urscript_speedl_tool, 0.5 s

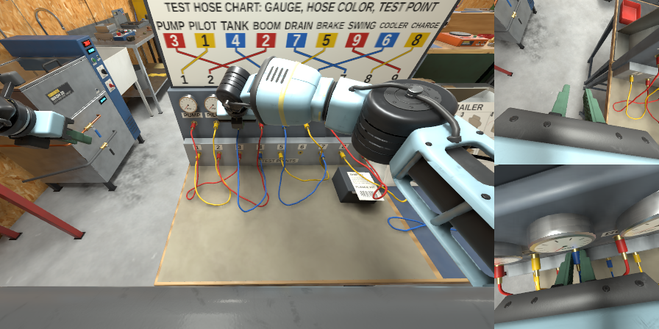R -30 353 519, -1 84 54, 100 1 1, 13. L -439 291 363, -1 82 57, 100 1 0, 27. Base. Head 0 47. Camera 552, 0 73 68, 100 0 0

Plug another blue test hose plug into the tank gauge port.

speedl(in_tool([0.004, -0.001, 0.002, 0.00, 0.00, 0.00]), a=5) # right
rq_move(255) # right
speedl(in_tool([0.000, 0.000, 0.000, 0.00, 0.00, 0.00]), a=5) # left
rq_move(193) # left
set_base([-0.001, 0.000, 0.000])
set_head([0.00, 0.00])
